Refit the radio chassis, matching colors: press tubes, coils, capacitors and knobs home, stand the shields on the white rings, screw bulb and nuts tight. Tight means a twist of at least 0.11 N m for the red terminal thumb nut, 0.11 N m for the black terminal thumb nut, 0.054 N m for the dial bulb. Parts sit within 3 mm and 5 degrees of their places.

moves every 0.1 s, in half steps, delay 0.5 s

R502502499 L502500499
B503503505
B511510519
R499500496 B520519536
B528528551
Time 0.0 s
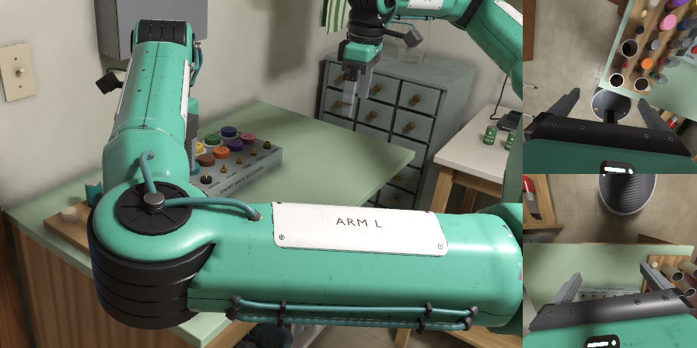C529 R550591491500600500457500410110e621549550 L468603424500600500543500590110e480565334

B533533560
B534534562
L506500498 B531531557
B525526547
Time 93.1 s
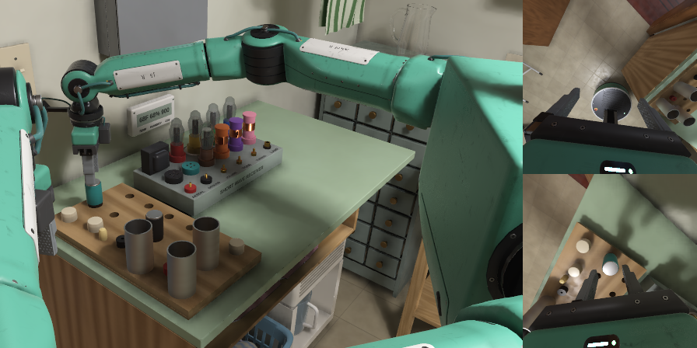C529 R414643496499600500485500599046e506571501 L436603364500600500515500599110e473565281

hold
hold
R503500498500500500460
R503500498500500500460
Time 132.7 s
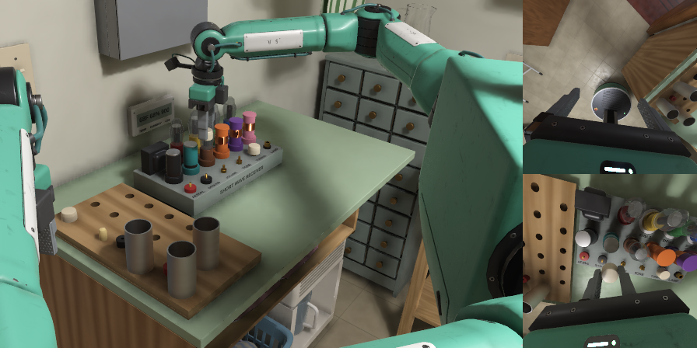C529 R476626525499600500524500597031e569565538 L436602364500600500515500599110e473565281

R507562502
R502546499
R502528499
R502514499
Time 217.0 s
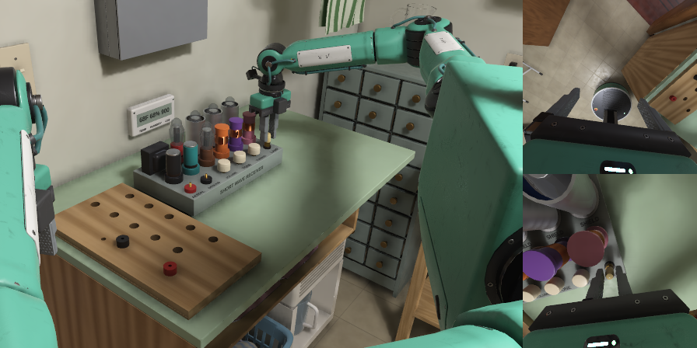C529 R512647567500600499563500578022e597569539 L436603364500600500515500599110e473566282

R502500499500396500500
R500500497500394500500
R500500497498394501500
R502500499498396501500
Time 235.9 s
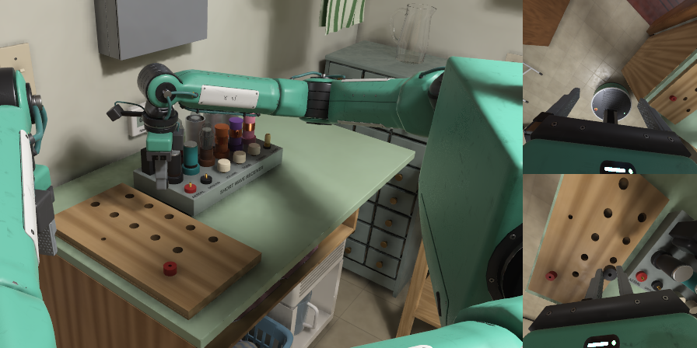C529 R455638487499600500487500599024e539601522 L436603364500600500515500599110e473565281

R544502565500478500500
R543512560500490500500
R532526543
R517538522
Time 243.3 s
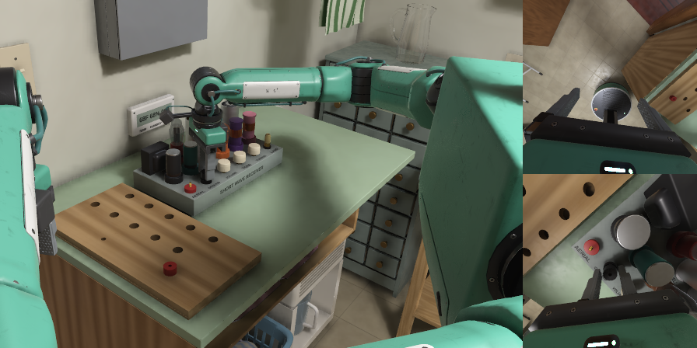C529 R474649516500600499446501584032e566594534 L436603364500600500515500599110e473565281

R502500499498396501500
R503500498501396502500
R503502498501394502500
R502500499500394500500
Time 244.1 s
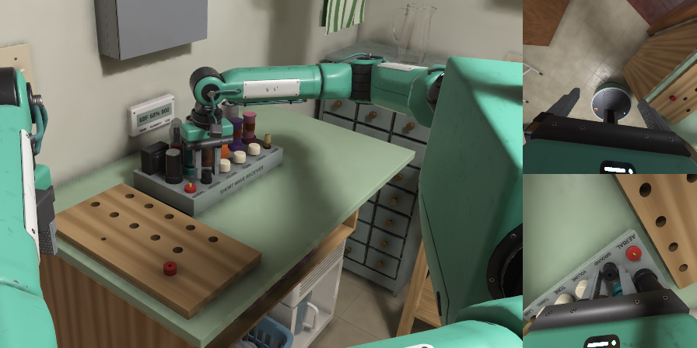C529 R475649516500600499416500446032e566592535 L436603364500600500515500599110e473565281

hold
R502502499500500500467
hold
hold
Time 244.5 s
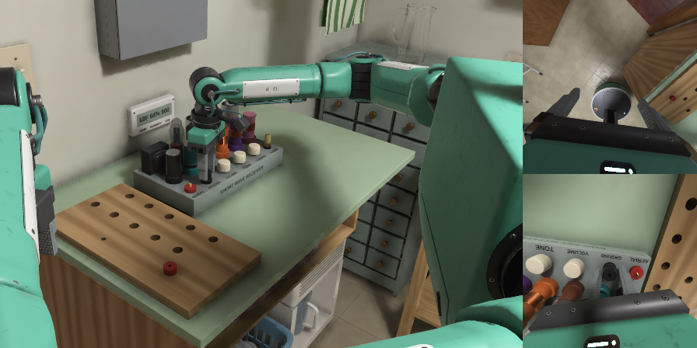C529 R475649516501600499475500403032e566591535 L436603364500600500515500599110e473565281

R503500498
R503500498500504500500
R503500498500536500500
R503500498500576500500
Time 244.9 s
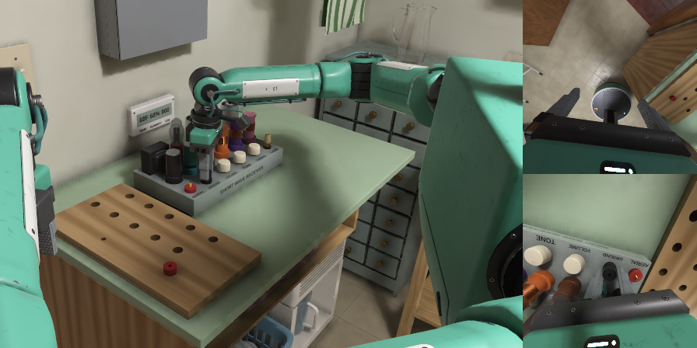C529 R475649516501600499481499402025e566591535 L436603364500600500515500599110e473565281

R503500498500598500500
R503500498500606500500
R503500498500606500500
R503500498500604500500
R503500498500606500500e497498500
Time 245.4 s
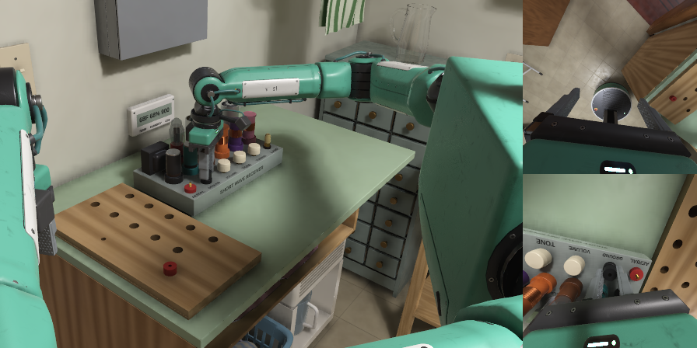C529 R475649516501600499470500405024e566591535 L436603364500600500515500599110e473565281

R503500498500606500500
R503500498499606498500
R503500498500606497500
R503500498500604497500
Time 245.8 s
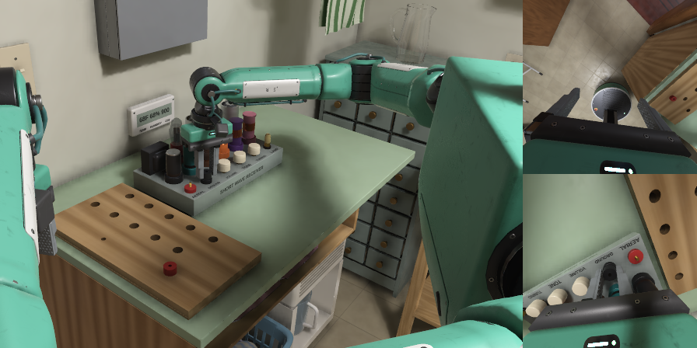C529 R475649516500600499413500451024e566592535 L436603364500600500515500599110e473565281

R503500498499606498500
R503500498499606498500
R503500498499604498500
R503500498499606498500
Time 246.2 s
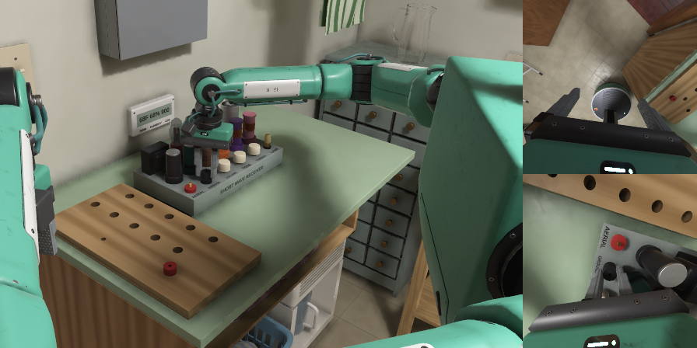C529 R474649516500600499404500528024e566592535 L436603364500600500515500599110e473565281

R503500498499606498500
R505500496499606498500
R505498496499604498500
R505498496499604498500
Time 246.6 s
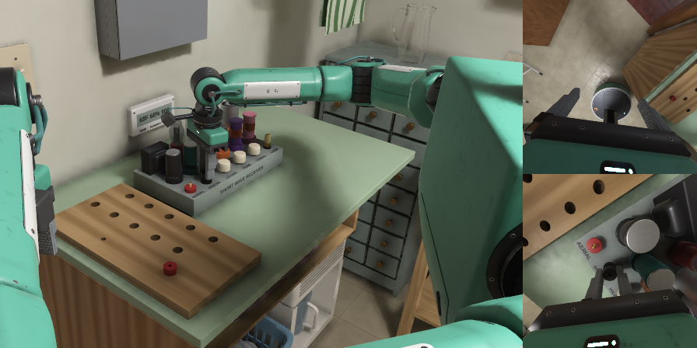C529 R474649516499600499452500588024e567594535 L436603364500600500515500599110e473565281

R505498496497606500500
R505498496497606500500
R505498496497604500500
R502498496497604500500
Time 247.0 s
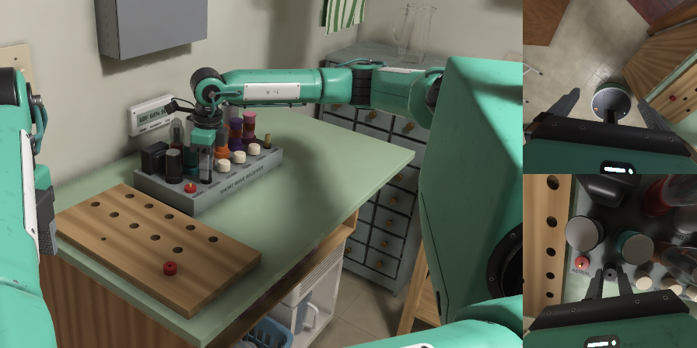C529 R474649516499600500528500596024e567595534 L436603364500600500515500599110e473565281

R502498496499606498500
R502498496500606500500
R502498496500604500500e497500500
R503498498499606498500
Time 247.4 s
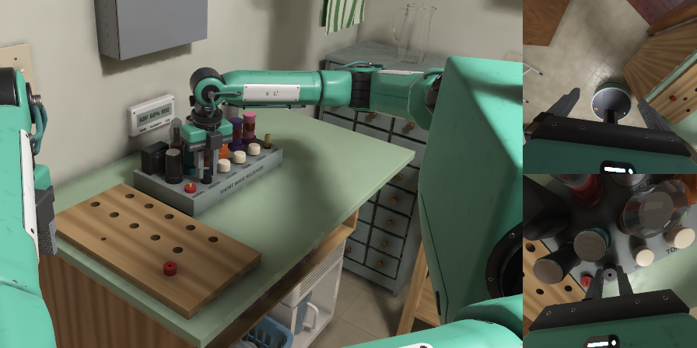C529 R474649516500600500588500548024e566597534 L436603364500600500515500599110e473565281

R503498498500602500500
R503498498500570500500
R502498496500528500500
hold
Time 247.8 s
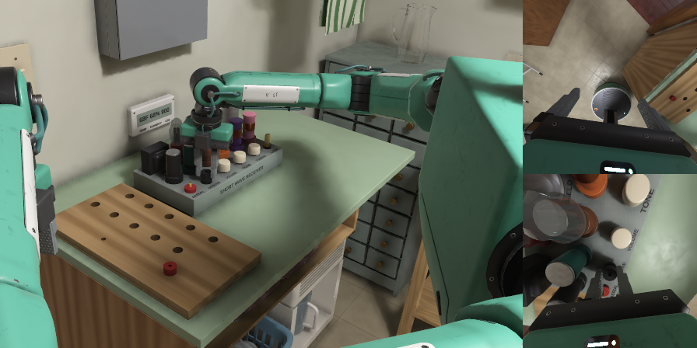C529 R475649516500600500596500472024e566599533 L436603365500600500515500599110e473565281

hold
R502498496500500500510
R502498496500500500508
hold
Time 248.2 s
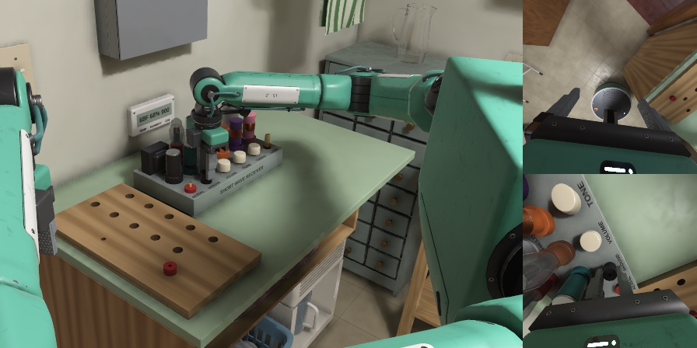C529 R475649516500600500556500417024e566599533 L436603364500600500515500599110e473565281

hold
R503502500500496500500
R503500500500464500500
R502500499498422501500
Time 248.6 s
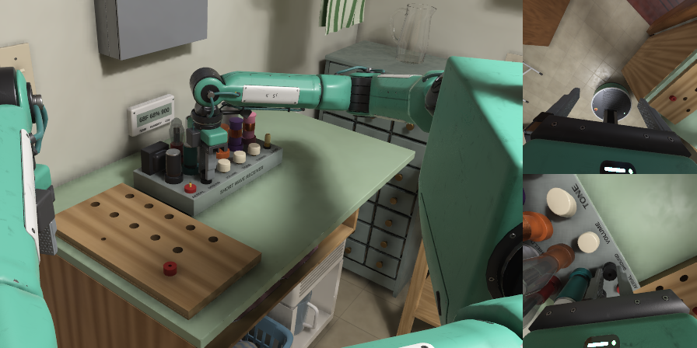C529 R475649516500600500554500416031e566599533 L436603364500600500515500599110e473565281

R502500499498402501500
R503500500500398500500
R502500499501396502500
R502500499501394502500
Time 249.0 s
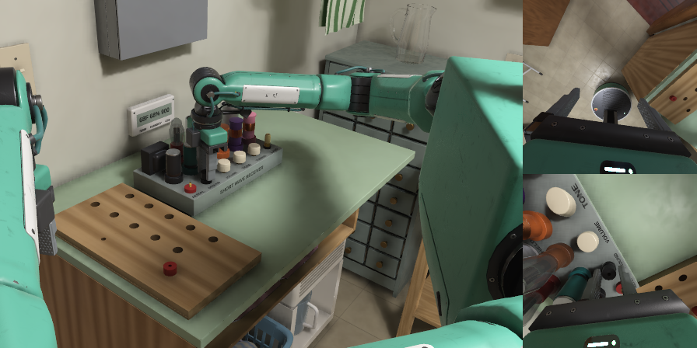C529 R475649516500600500555500416032e566599533 L436603364500600500515500599110e473565281

R502500499500394500500
R502500499500394500500
R502500499498394501500
R502502499498396501500
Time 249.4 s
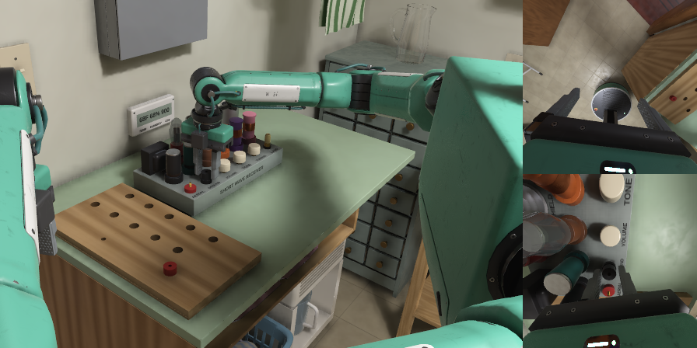C529 R475649516500600499595499468032e566598533 L436603364500600500515500599110e473565281

R502500499501396502500
R502500499501396502500
R502500499500396500500
R502500499500396500500
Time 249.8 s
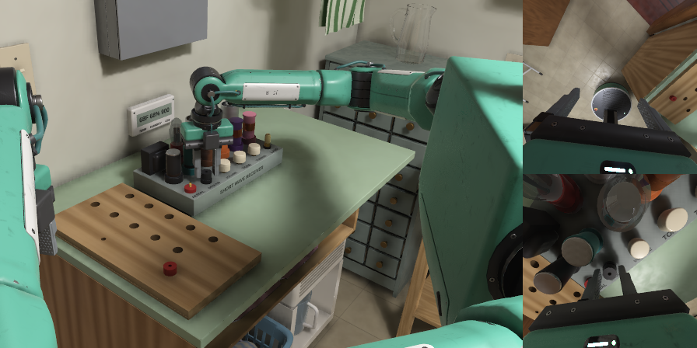C529 R475649516500600500590500544032e566596534 L436603364500600500515500599110e473565281

R502500499498396501500
R503500498498394501500
R503500498500394503500
R502500499501396502500
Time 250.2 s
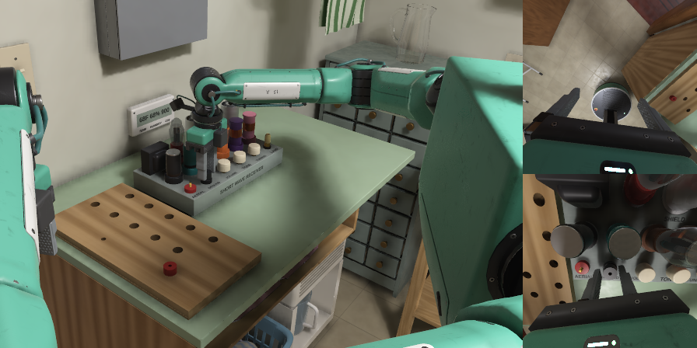C529 R475649516500600499532501595032e566595534 L436603364500600500515500599110e473565281

R502502499500396500500
R502502499500396500500
R502500499500396500500
R502500499500396500500
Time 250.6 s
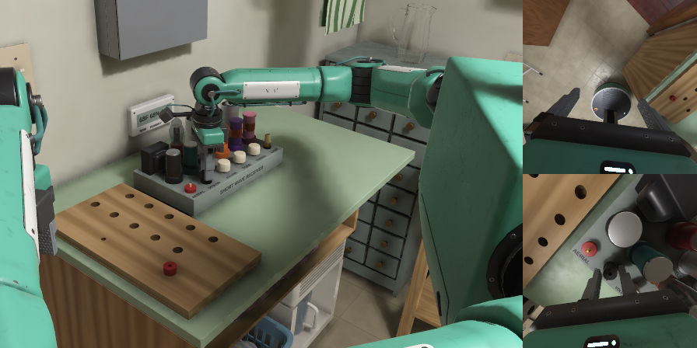C529 R475649516500600499456501590032e566594535 L436603364500600500515500599110e473565281

R502500499498394501500
R502500499498394501500
R503500498500396500500
R503500498501396502500
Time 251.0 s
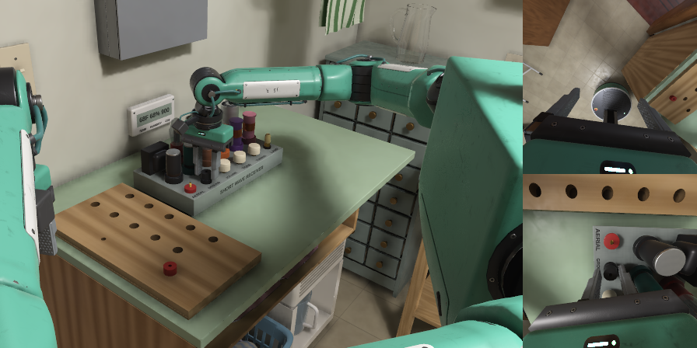C529 R475649516500600499405500532032e566593535 L436603364500600500515500599110e473565281

R502500499501396502500
R502500499500400500500
R502500499500432500500
R502502499500472500500
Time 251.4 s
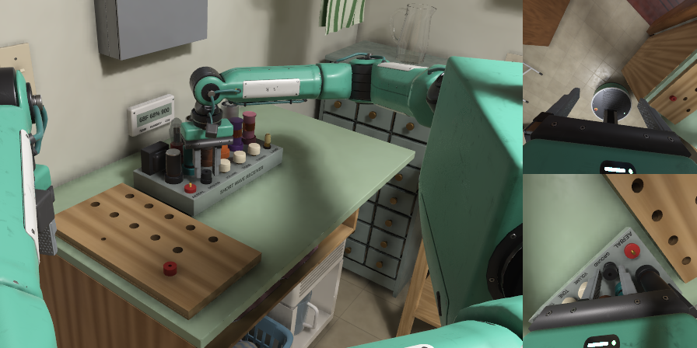C529 R475649516500600499411500455032e566592535 L436603364500600500515500599110e473565281

hold
R502500499500500500467
hold
hold
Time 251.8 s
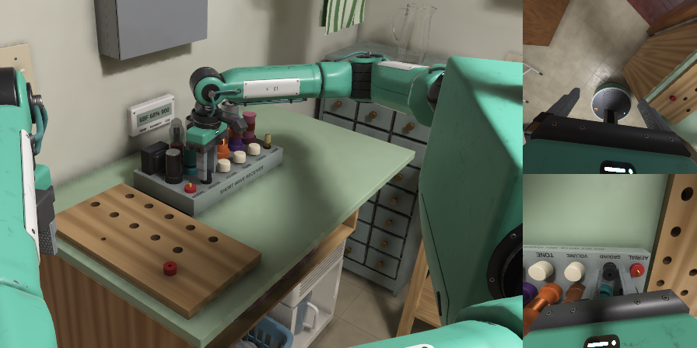C529 R475649516501600499467500406032e566591535 L436603364500600500515500599110e473565281

hold
R500500497500504500500
R500500497500536500500
R500500497500576500500
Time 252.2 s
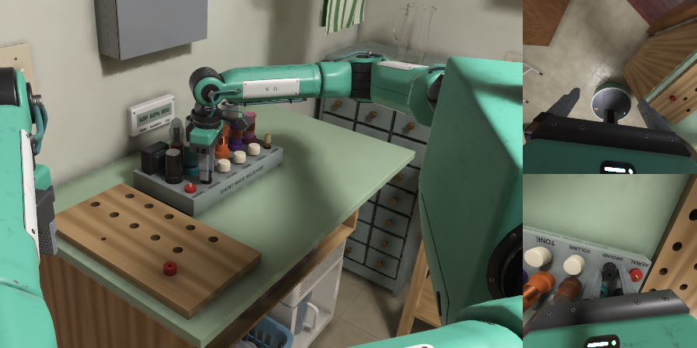C529 R475649516501600499479500402025e566591535 L436603364500600500515500599110e473565281

R502500499500598500500
R502500499500604500500
R502500499500604500500
R502500499500606500500
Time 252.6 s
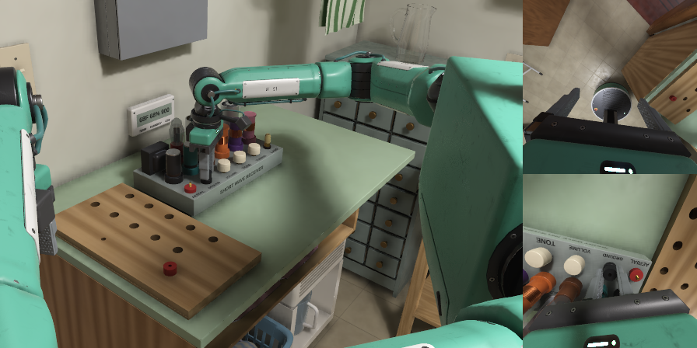C529 R475649516501600499475500403024e566591535 L436603364500600500515500599110e473565281

R502500499500606500500
R502500499500604500500e497498500
R503500498499604498500
R503500498499606498500
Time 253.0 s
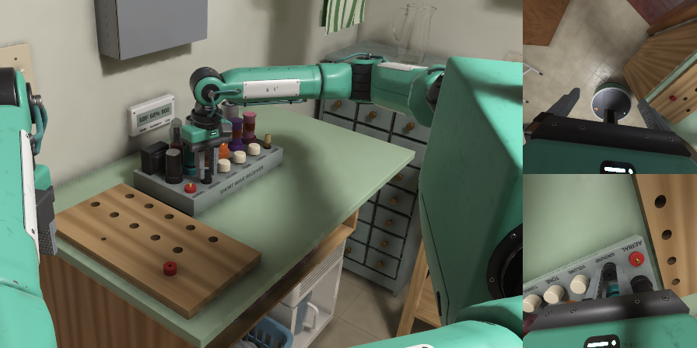C529 R475649516500600499417500444024e566592535 L436603364500600500515500599110e473565281

R504500499500604497500
R504500499500604497500
R504500499499604498500
R504500499499606498500
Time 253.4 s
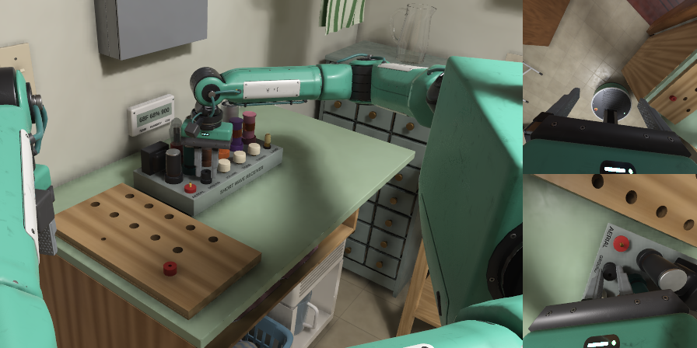C529 R474649516500600499402500519024e566592535 L436603364500600500515500599110e473565281

R506498498499606498500
R505498496499604498500
R505498496498604497500
R505498496499604498500
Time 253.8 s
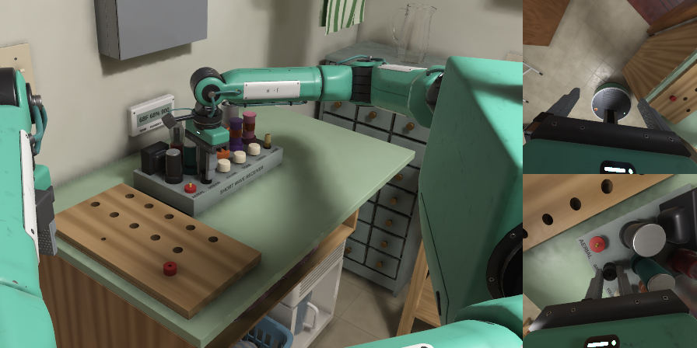C529 R474649516499600499444500583024e566593535 L436603364500600500515500599110e473565281

R505498496499606498500
R505498496499606498500
R505498496499604498500
R505498496497604500500
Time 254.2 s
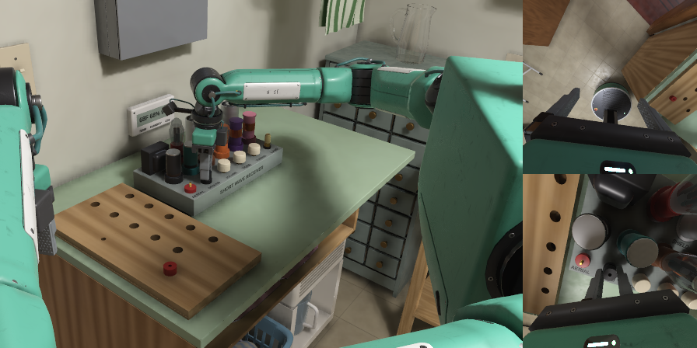C529 R474649516499600500519500598024e567594534 L436603365500600500515500599110e473565281

R505498496497604500500
R503498495499604498500
R503498495500604500500
R503498495500604500500
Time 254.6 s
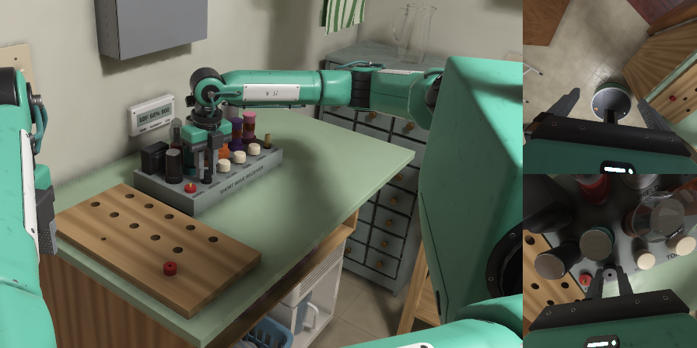C529 R474649516500600500583500556024e566596534 L436603365500600500515500599110e473565281

R502498496499604498500e496504498
R502498496499602498500
R502498496500570500500
R502498496500528500500
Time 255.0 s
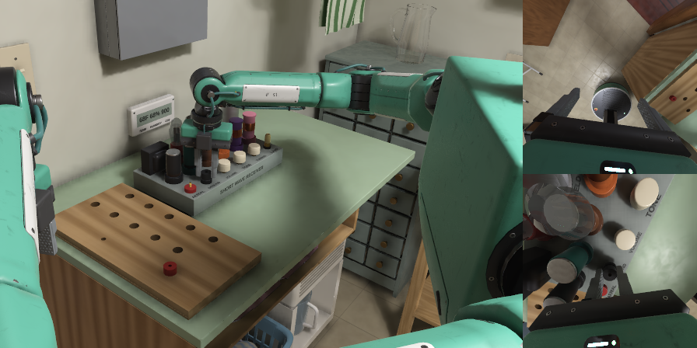C529 R475649516500600500598500481024e566598533 L436603365500600500515500599110e473565281

hold
hold
R502498496500498500510
R502498496500498500508
